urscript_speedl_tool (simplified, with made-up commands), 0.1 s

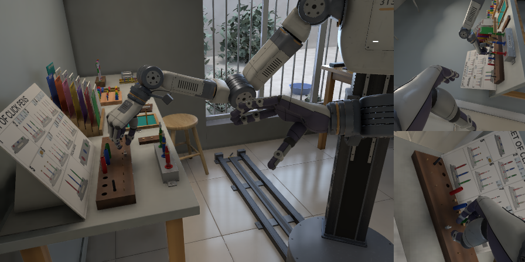R -242 382 817, -19 97 16, -65 0 -76, 7, tips 15 31 124, 16 63 125, 7 44 74, -10 40 66, -21 39 59. L 105 245 519, -83 52 -19, 47 49 -74, 96, tips 15 12 123, 21 -106 124, 4 -106 125, -13 -107 122, -28 -104 102. Base. Camera 453, -1 39 92, 100 4 0

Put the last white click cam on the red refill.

right: speedl(in_tool([0.011, 0.000, 0.044, 0.00, 0.00, 0.00]), a=5)
right: rq_move(235)
right: set_thumb([0.000, 0.000, 0.000])
right: set_index([0.000, 0.000, 0.000])
right: set_middle([0.000, 0.000, 0.000])
right: set_ring([0.000, 0.000, 0.000])
right: set_little([0.000, 0.000, 0.000])
left: speedl(in_tool([0.000, 0.000, 0.000, 0.00, 0.00, 0.00]), a=5)
left: rq_move(0)
left: set_thumb([0.000, 0.000, 0.000])
left: set_index([0.000, 0.000, 0.000])
left: set_middle([0.000, 0.000, 0.000])
left: set_ring([0.000, 0.000, 0.000])
left: set_little([0.000, 0.000, 0.000])
set_base([0.000, 0.000, 0.00])
